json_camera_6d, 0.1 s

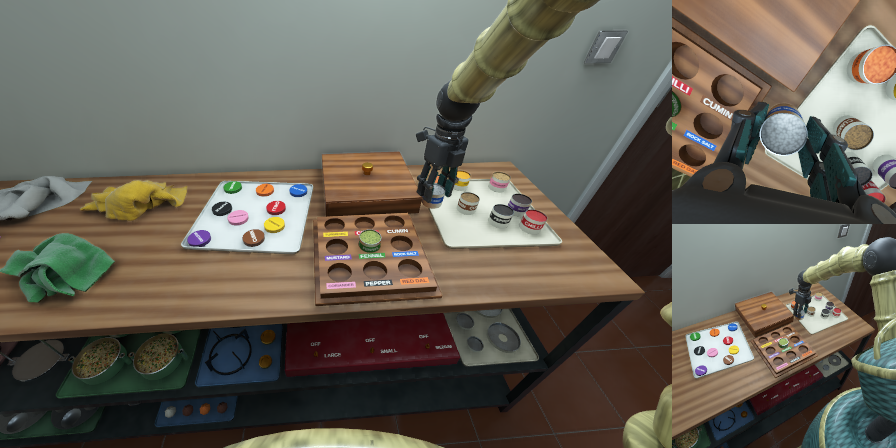R 261 -91 784, 0 75 66, 92 -25 28, 51. Base. Head 1 41. Camera 1382, 0 -75 -66
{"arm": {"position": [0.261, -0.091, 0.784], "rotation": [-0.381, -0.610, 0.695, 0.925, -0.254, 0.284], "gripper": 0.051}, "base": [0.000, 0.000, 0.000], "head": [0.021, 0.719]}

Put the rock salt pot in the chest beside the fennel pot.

{"arm": {"position": [0.226, -0.058, 0.757], "rotation": [-0.264, -0.634, 0.727, 0.964, -0.176, 0.197], "gripper": 0.041}, "base": [0.000, 0.000, 0.000], "head": [0.021, 0.719]}
